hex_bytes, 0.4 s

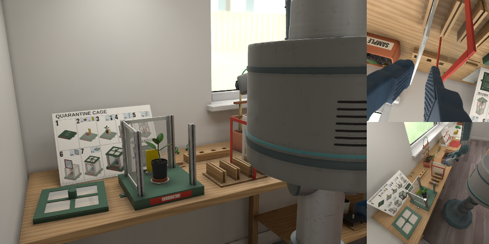R 292 214 1128, -29 77 57, -90 -2 -44, 20. Base. Camera 477, -1 21 98, 100 3 0

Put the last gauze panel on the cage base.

8217B27F5842807811C71800800800
